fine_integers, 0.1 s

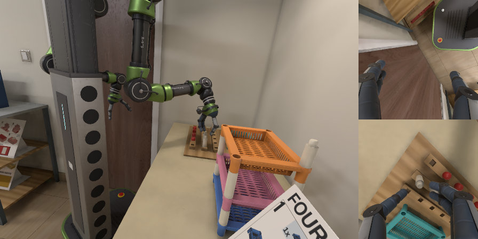R 349 -402 120, 0 1 -100, 22 98 1, 44, tips 0 -31 146, 12 30 146, -12 29 147. L 207 207 92, 29 -3 -96, -95 9 -29, 126, tips 0 75 145, 12 -74 147, -12 -74 147. Base. Camera -393 -796 437, 75 59 -31, 64 -76 8
34949,-40194,11965,3437,31184,98,4361,0,-3107,14561,1151,2983,14636,-1151,2944,14696,20736,20731,9188,-19659,21675,-3256,12610,0,7518,14543,1151,-7407,14654,-1152,-7407,14654,0,0,0

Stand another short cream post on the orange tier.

34987,-40207,10632,3435,31185,91,3496,0,-2607,14561,1152,2483,14636,-1152,2544,14696,20733,20733,9188,-19659,21675,-3257,12610,0,7519,14542,1151,-7410,14652,-1152,-7410,14652,4,0,4
